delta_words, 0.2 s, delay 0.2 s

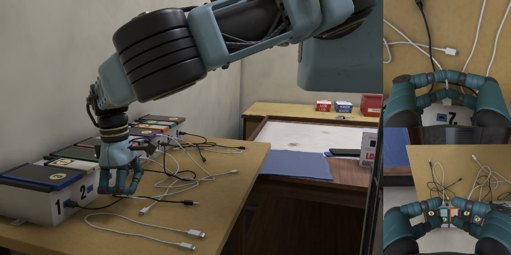R 84 74 1024, -6 100 2, -36 0 -93, 13, tips 19 -15 109, 19 14 109, -19 15 109, -19 -15 109. L -149 321 658, 9 100 -1, -24 1 -97, 0, tips 19 4 108, 19 -6 108, -19 -5 109, -19 6 109. Base. Camera 1199, 0 24 97, 100 1 0

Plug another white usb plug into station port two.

R right 0 tipaway 0 close 1t500500500i500500500m500500500r500500500 L left 25 down 5 away 10 cw 7t500488489i500518482m500519480r500481480 B500500500
